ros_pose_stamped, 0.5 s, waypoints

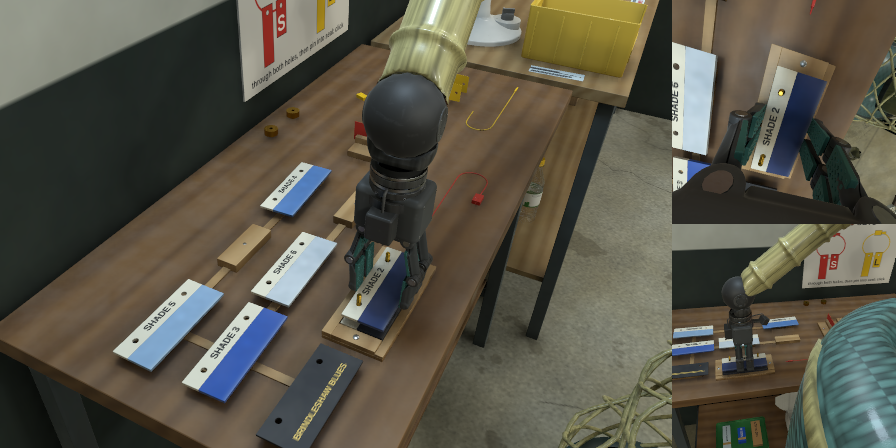R 537 198 45, 1 -1 -100, -100 0 -1, 56. Camera 340 752 580, 35 -71 -61, -89 -46 3
pose: {position: {x: 0.5372, y: 0.1977, z: 0.0445}, orientation: {x: -0.709, y: 0.705, z: -0.006, w: 0.001}}
gripper: {position: 0.0556}

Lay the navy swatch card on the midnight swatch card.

pose: {position: {x: 0.5375, y: 0.1974, z: 0.0321}, orientation: {x: -0.709, y: 0.705, z: -0.004, w: 0.001}}
gripper: {position: 0.0435}
